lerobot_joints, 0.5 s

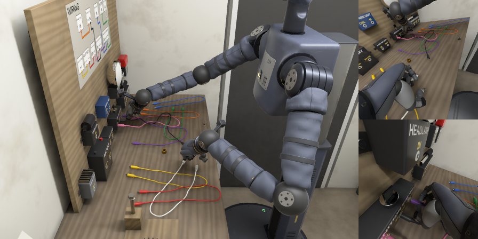R joints 49 22 -57 60 5 -83 130, 688 -298 36, 42 0 -91, 5 -100 2, 0, tips 17 39 105, 18 61 107, 6 44 63, -10 43 56, -22 42 51. L joints 11 37 -43 121 46 -60 14, 359 51 48, -23 -25 -94, -74 67 0, 15, tips 17 -25 107, 17 -68 108, 6 -43 74, -10 -40 66, -21 -39 59. Torso joints 753. Base. Camera 466 983 781, -3 -86 -51, -100 3 1
{"right_j1.pos": 48.8, "right_j2.pos": 21.7, "right_j3.pos": -56.7, "right_j4.pos": 59.9, "right_j5.pos": 5.3, "right_j6.pos": -83.4, "right_j7.pos": 130.3, "right_grip.pos": 0, "right_thumb_x.pos": 16.6, "right_thumb_y.pos": 39.0, "right_thumb_z.pos": 104.9, "right_index_x.pos": 18.1, "right_index_y.pos": 60.8, "right_index_z.pos": 106.7, "right_middle_x.pos": 6.4, "right_middle_y.pos": 44.4, "right_middle_z.pos": 62.9, "right_ring_x.pos": -10.1, "right_ring_y.pos": 43.3, "right_ring_z.pos": 55.8, "right_little_x.pos": -22.1, "right_little_y.pos": 42.2, "right_little_z.pos": 51.0, "left_j1.pos": 10.9, "left_j2.pos": 37.3, "left_j3.pos": -42.7, "left_j4.pos": 120.5, "left_j5.pos": 46.3, "left_j6.pos": -60.1, "left_j7.pos": 14.1, "left_grip.pos": 16, "left_thumb_x.pos": 17.3, "left_thumb_y.pos": -25.4, "left_thumb_z.pos": 106.7, "left_index_x.pos": 17.1, "left_index_y.pos": -67.9, "left_index_z.pos": 108.0, "left_middle_x.pos": 6.4, "left_middle_y.pos": -43.1, "left_middle_z.pos": 74.0, "left_ring_x.pos": -9.6, "left_ring_y.pos": -40.3, "left_ring_z.pos": 65.6, "left_little_x.pos": -21.0, "left_little_y.pos": -39.4, "left_little_z.pos": 59.4, "t1.pos": 753.2, "forward.pos": 0.0, "left.pos": 0.0, "turn_left.pos": 0.0}

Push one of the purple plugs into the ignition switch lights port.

{"right_j1.pos": 50.7, "right_j2.pos": 19.5, "right_j3.pos": -56.5, "right_j4.pos": 55.2, "right_j5.pos": 5.2, "right_j6.pos": -81.5, "right_j7.pos": 129.1, "right_grip.pos": 0, "right_thumb_x.pos": 20.6, "right_thumb_y.pos": 57.0, "right_thumb_z.pos": 93.9, "right_index_x.pos": 22.1, "right_index_y.pos": 43.8, "right_index_z.pos": 96.7, "right_middle_x.pos": 6.4, "right_middle_y.pos": 45.4, "right_middle_z.pos": 62.9, "right_ring_x.pos": -10.2, "right_ring_y.pos": 43.5, "right_ring_z.pos": 55.5, "right_little_x.pos": -21.7, "right_little_y.pos": 42.2, "right_little_z.pos": 51.2, "left_j1.pos": 11.1, "left_j2.pos": 37.2, "left_j3.pos": -42.7, "left_j4.pos": 120.1, "left_j5.pos": 46.6, "left_j6.pos": -60.1, "left_j7.pos": 13.9, "left_grip.pos": 16, "left_thumb_x.pos": 17.9, "left_thumb_y.pos": -25.2, "left_thumb_z.pos": 106.8, "left_index_x.pos": 16.7, "left_index_y.pos": -68.5, "left_index_z.pos": 108.1, "left_middle_x.pos": 6.4, "left_middle_y.pos": -43.6, "left_middle_z.pos": 73.3, "left_ring_x.pos": -9.6, "left_ring_y.pos": -40.3, "left_ring_z.pos": 65.6, "left_little_x.pos": -20.8, "left_little_y.pos": -39.4, "left_little_z.pos": 59.5, "t1.pos": 753.2, "forward.pos": -0.1, "left.pos": 0.0, "turn_left.pos": 0.0}
